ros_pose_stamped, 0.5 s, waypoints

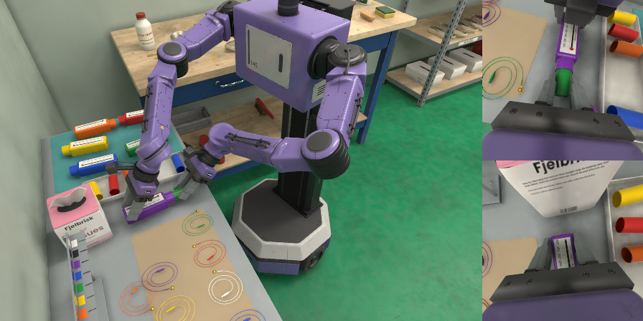R 682 28 36, 53 -9 -85, -16 -99 0, 44. L 529 54 24, 74 -12 -67, -16 -99 0, 29. Base. Camera 800 698 779, -45 -57 -69, -77 64 -3
right_pose: {position: {x: 0.6821, y: 0.0281, z: 0.0361}, orientation: {x: 0.957, y: -0.078, z: 0.277, w: 0.024}}
right_gripper: {position: 0.0438}
left_pose: {position: {x: 0.5287, y: 0.0544, z: 0.0243}, orientation: {x: 0.909, y: -0.076, z: 0.408, w: 0.032}}
left_gripper: {position: 0.0287}
base: {forward: 0.0000, left: 0.0000, turn_left: 0.000}

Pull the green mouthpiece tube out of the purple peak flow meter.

right_pose: {position: {x: 0.6848, y: 0.0266, z: 0.0368}, orientation: {x: 0.956, y: -0.079, z: 0.281, w: 0.024}}
right_gripper: {position: 0.0338}
left_pose: {position: {x: 0.5002, y: 0.0660, z: 0.0351}, orientation: {x: 0.911, y: -0.077, z: 0.405, w: 0.033}}
left_gripper: {position: 0.0188}
